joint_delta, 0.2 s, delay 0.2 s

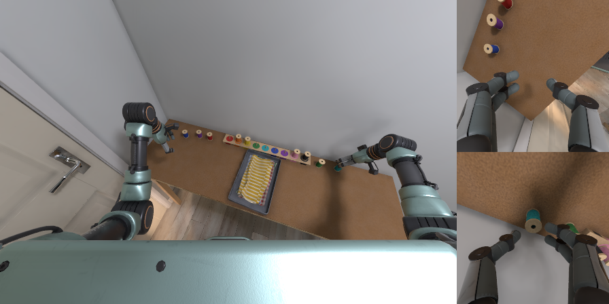R joints 13 49 66 55 -74 -121, 502 -585 69, 25 5 -97, -20 98 0, 38, tips 0 -28 146, 12 27 146, -12 27 147. L joints 21 8 103 13 -111 18, 544 262 173, 22 -6 -97, -95 -25 -20, 44, tips 0 31 146, 12 -30 146, -12 -30 147. Torso joints 763. Base. Head 0 56. Camera 124 -1 732, 56 0 -83, 0 -100 0

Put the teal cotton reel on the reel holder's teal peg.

R505484478489514486500t500500500i500501500m500500500 Lt500501500i500500500m500500500 B500500500
